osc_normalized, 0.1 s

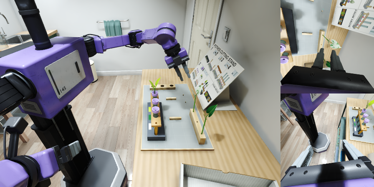R 346 -328 1107, -31 69 -66, 83 54 17, 94. L 619 186 1087, 46 0 -89, 86 26 44, 23. Base. Camera 642 -479 1449, -29 77 -57, 95 31 -6

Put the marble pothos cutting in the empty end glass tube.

[0.000, 0.000, 0.000, 0.000, 0.000, 0.000, -1.00, 0.011, 0.001, -0.018, 0.000, 0.000, 0.000, 0.50, 0.000, 0.000, 0.000]
